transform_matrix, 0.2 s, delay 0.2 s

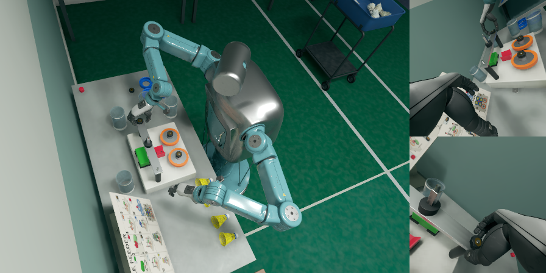R 497 -127 207, 0 -1 -100, 100 -10 0, 40, tips 15 19 124, 21 75 125, 4 74 125. L 443 297 222, 0 0 -100, -71 70 0, 85, tips 15 3 125, 21 -97 126, 4 -96 125. Base. Camera 657 614 1330, -31 -42 -85, -91 40 13
right matrix: 0.098 0.995 -0.002 0.497 0.995 -0.098 -0.009 -0.127 -0.009 -0.001 -1.000 0.207; gripper: 0.040; thumb: 0.015 0.019 0.124; index: 0.021 0.075 0.125; middle: 0.004 0.074 0.125
left matrix: -0.703 -0.711 -0.002 0.443 -0.711 0.703 -0.001 0.297 0.002 0.001 -1.000 0.222; gripper: 0.085; thumb: 0.015 0.003 0.125; index: 0.021 -0.097 0.126; middle: 0.004 -0.096 0.125
base: 0.000 0.000 0.000

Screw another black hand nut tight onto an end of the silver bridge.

right matrix: -0.187 0.982 0.001 0.499 0.982 0.187 -0.010 -0.130 -0.010 -0.001 -1.000 0.207; gripper: 0.041; thumb: 0.015 0.019 0.125; middle: 0.004 0.075 0.126
left thumb: 0.016 0.003 0.125; middle: 0.004 -0.097 0.125
